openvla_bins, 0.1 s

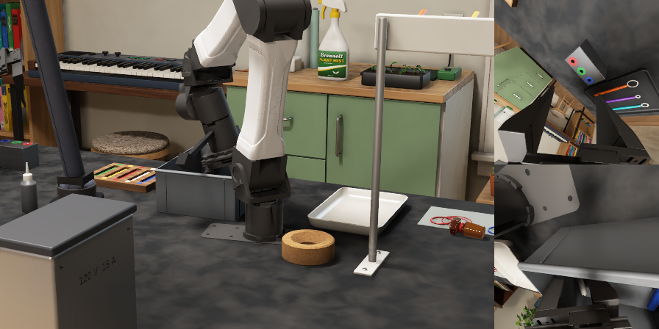R -22 65 1460, 33 91 24, -89 21 41, 21. L -502 -118 1711, 22 75 62, -95 32 -6, 75. Camera 480, 0 -96 -27

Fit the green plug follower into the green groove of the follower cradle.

128 128 128 128 128 128 49 128 128 128 128 128 128 255
